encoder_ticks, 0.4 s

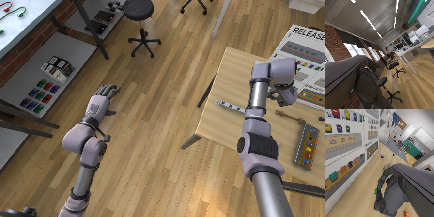R joints 49 8 47 -32 -99 93, 606 -460 60, 0 0 -100, -24 -97 0, 4, tips 15 31 109, 22 55 110, 5 45 63, -12 43 56, -28 40 51. L joints -25 11 138 7 -36 6, 428 272 108, 63 -10 -77, -77 5 -63, 96, tips 15 12 123, 26 -105 124, 5 -106 125, -16 -106 122, -40 -102 103. Torso joints 455. Base. Camera 215 12 683, 36 7 -93, 20 -98 0
2603,2143,2579,1689,916,3107,4,15,31,109,22,55,110,5,45,63,-12,43,56,-28,40,51,1763,2169,3619,2124,1637,2121,96,15,12,123,26,-105,124,5,-106,125,-16,-106,122,-40,-102,103,455,0,0,2048

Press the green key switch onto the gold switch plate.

2603,2143,2580,1689,916,3107,0,16,41,105,21,46,105,5,44,64,-12,43,56,-27,39,51,1762,2172,3619,2122,1638,2125,96,15,12,123,26,-105,124,5,-106,125,-16,-106,122,-40,-102,103,455,0,1,1935
